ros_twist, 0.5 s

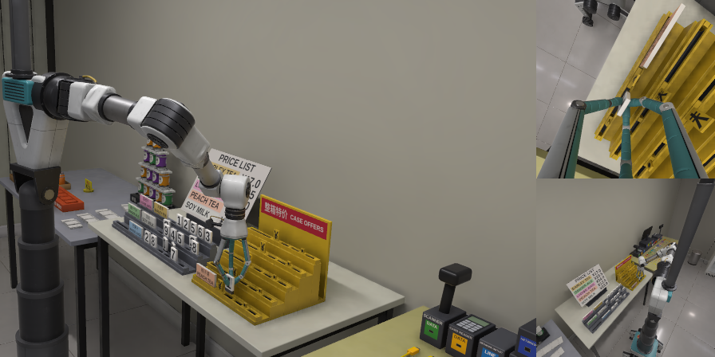R 286 -566 75, -1 1 -100, 97 -26 -1, 3, tips 0 -12 200, 5 4 199, -4 4 199. Base. Camera -898 -1525 774, 79 56 -24, 59 -80 6

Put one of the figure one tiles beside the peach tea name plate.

twist: {linear: {x: -0.002, y: 0.000, z: -0.022}, angular: {x: -0.02, y: 0.01, z: -0.02}}
gripper: {position: 0.000}
thumb: {thumb_x: 0.000, thumb_y: 0.000, thumb_z: 0.000}
index: {index_x: 0.000, index_y: 0.000, index_z: 0.000}
middle: {middle_x: 0.000, middle_y: 0.000, middle_z: 0.000}
cmd_vel: {linear: {x: 0.000, y: 0.000}, angular: {z: 0.000}}
